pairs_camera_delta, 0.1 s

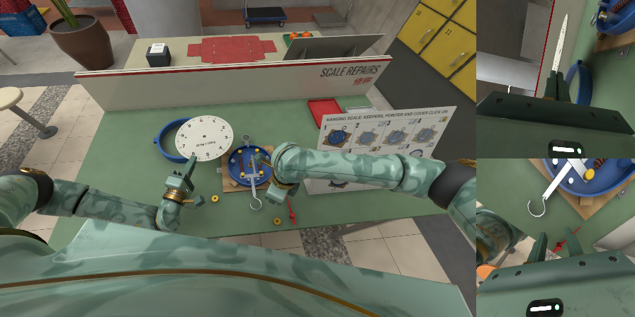R 120 117 564, 0 53 85, 49 -74 46, 35. L -154 5 598, 27 -83 49, 2 52 86, 2. Base. Head 9 58. Camera 633, 0 -53 -85

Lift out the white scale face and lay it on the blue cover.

R: position x=-8 y=-36 z=+21 rotation rx=+0.0 ry=+8.3 rz=+13.2 | L: position x=-53 y=-16 z=+11 rotation rx=+0.4 ry=-1.8 rz=-3.1 grip=-2 | base forward=+0 left=+0 turn_left=+0.0 | head pan=+0.1 tilt=-0.1
